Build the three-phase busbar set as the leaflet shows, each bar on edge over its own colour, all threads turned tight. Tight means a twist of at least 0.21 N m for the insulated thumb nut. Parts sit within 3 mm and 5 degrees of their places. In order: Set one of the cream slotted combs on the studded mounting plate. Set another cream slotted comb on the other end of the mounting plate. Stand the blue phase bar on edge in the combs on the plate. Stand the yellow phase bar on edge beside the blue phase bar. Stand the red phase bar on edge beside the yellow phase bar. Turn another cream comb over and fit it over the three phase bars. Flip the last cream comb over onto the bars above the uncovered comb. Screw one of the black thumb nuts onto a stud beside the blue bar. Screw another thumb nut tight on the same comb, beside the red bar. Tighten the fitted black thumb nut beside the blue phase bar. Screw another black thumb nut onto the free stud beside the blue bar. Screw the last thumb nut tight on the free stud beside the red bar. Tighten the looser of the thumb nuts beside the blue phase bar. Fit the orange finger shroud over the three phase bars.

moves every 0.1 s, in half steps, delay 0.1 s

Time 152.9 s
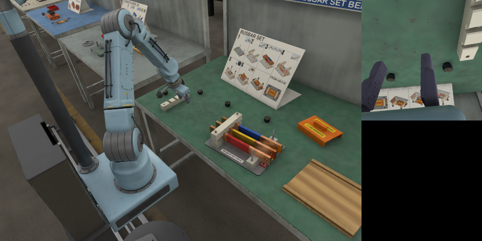C539 R473686522525595520437500577050e429573473

R433520571523502470500
R435520569523502472500
R455522555517502477500
R479522536509500486500
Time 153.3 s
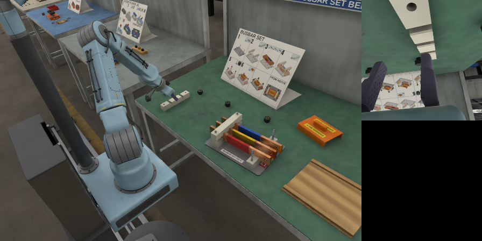C539 R460690535541585533438500578050e408582479

R496516518506500493500
R499506506502500498500
hold
hold
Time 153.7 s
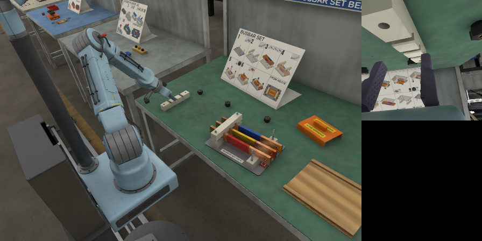C539 R459693538545582536438500578050e400589482

R507514504
R514528509
R521538515
R521538515
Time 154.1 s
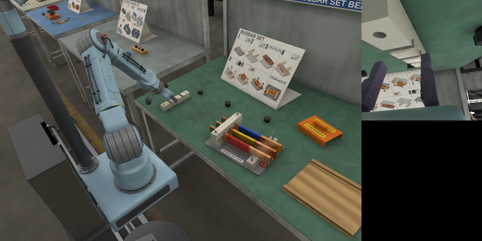C539 R461697540545582536438500578050e402591484

R520532513
R515524507
R507512504
hold
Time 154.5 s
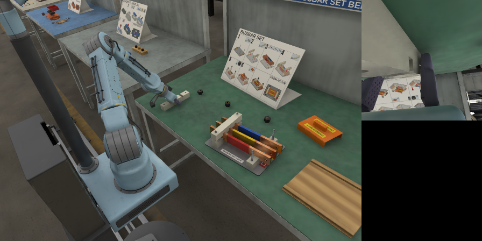C539 R464703542545582536438500578050e407596489

hold
R500500498500500500460
R500500498500500500460
R500498498500500500460
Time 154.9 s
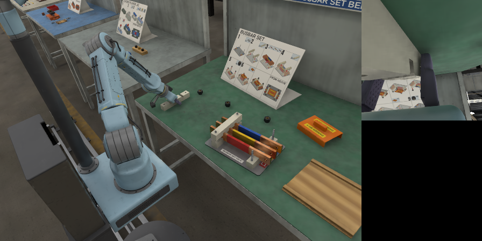C539 R464703542545582536438500578044e407596489

R500498500500500500461
hold
hold
hold
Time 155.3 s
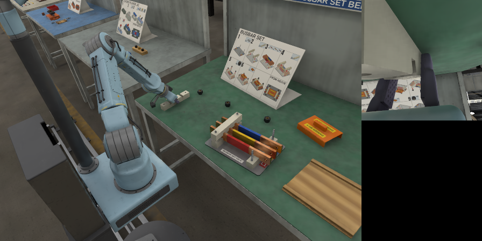C539 R465703542545582536438500578030e407596489

hold
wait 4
R500476498
R503454495497500503500
R516444477488506516500
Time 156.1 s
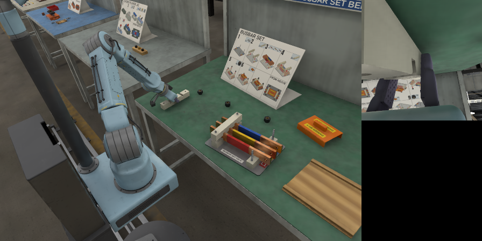C539 R465698541544583535438500578030e407592487

R532444458479512530500
R543448444472516541500
R548454435469520548500
R548462435470520551500e609468471
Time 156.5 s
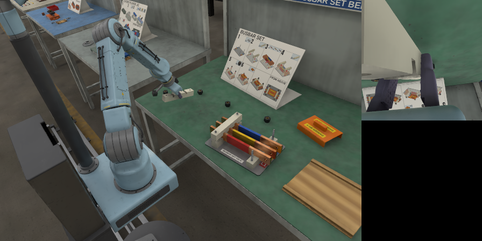C539 R473688530522597514447500585030e428579479

R548466435472520553500e604484476
R546470434473520553500e602498482
R548474433475520556500
R546480435478520559500
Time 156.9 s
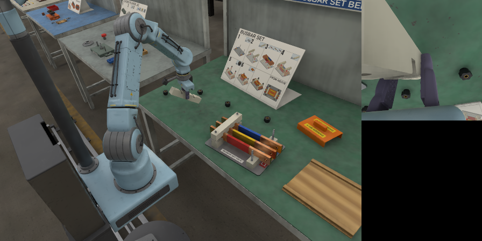C539 R483681516484598493461500592030e450578475

R545484436480520559500
R547488437480520559500
R549492437483520558500
R546494441487520559500
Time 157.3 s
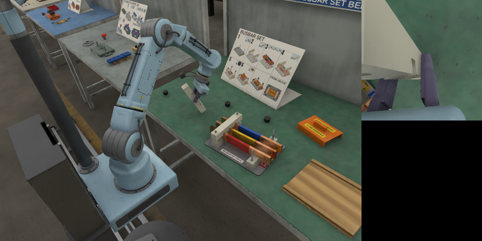C539 R493679503444581485475501597030e473585472

R546496443490520555500
R534506459493514539500
R520516476496508526500
R506514491
